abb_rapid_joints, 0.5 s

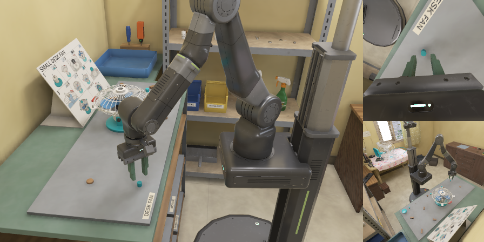R joints -34 38 98 0 44 87, 464 191 913, 0 0 -100, 80 60 0, 33. Torso joints 480. Base. Camera 338 989 1578, -1 -86 -51, -100 0 1
MoveAbsJ [-33.7,38.1,97.7,0.0,44.4,87.1], vmax, fine, tool0;
g_MoveTo 33.2;
Set_torso [480.0];
Set_base [0.0,0.0,0.0];

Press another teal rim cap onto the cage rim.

MoveAbsJ [-33.8,41.5,98.4,0.0,40.3,87.1], vmax, fine, tool0;
Set_base [0.0,-0.1,0.0];
